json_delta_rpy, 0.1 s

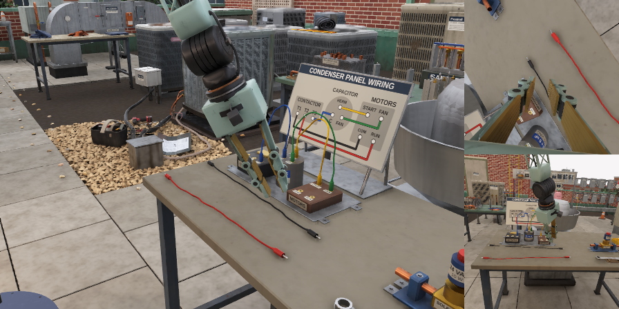R 674 -674 119, 34 -26 -90, -64 64 -43, 32. Base. Camera 105 -1343 535, 52 77 -36, 83 -56 -1

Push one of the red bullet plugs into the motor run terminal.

{"arm": {"position": {"x": -6.6, "y": -8.3, "z": -2.7}, "rotation": {"roll": -2.2, "pitch": 2.5, "yaw": 1.9}}}
